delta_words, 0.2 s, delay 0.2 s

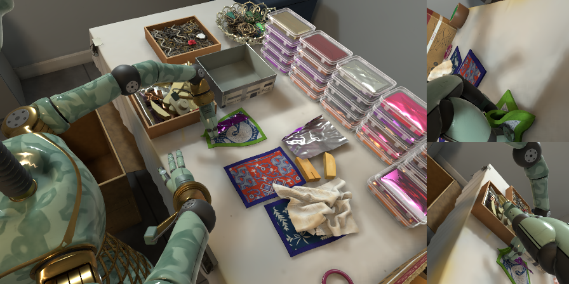R -33 563 289, 2 98 19, -26 -18 95, 25, tips 47 87 62, 22 121 81, 3 128 86. L 38 713 570, 18 98 7, -38 0 92, 0, tips 11 -30 104, 14 -46 105, 5 -38 55. Camera 1476, 5 79 61, 100 -6 0

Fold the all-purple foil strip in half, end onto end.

R away 1 tipaway 0 close 1t499500500i500500501m500500500 L left 28 up 9 near 15 tipnear 4 tipleft 9 open 10t501506501i499492501m500500504
